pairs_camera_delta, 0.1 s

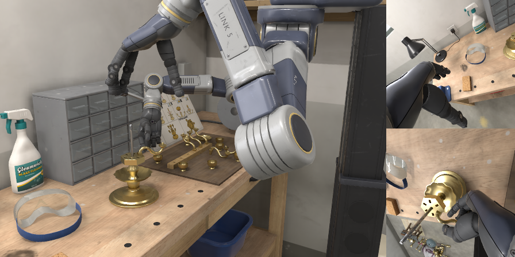R -147 45 1189, 16 49 -86, -25 86 45, 9, tips 15 30 124, 15 64 125, 7 43 74, -10 40 66, -22 39 59. L -82 -73 701, 0 96 28, 96 8 -27, 96, tips 15 12 123, 21 -106 124, 4 -106 125, -13 -107 122, -28 -104 102. Base. Camera 536, 0 -96 -28

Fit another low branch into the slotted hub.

R: position x=+3 y=-20 z=+3 rotation rx=+2.1 ry=+1.8 rz=+1.8 grip=+1 thumb thumb_x=+0 thumb_y=-1 thumb_z=+0 index index_x=-1 index_y=+0 index_z=+0 middle middle_x=+0 middle_y=+0 middle_z=+0 little little_x=+0 little_y=+0 little_z=+0 | L: position x=+0 y=+0 z=+0 rotation rx=+0.0 ry=+0.0 rz=+0.1 | base forward=+0 left=+0 turn_left=+0.0
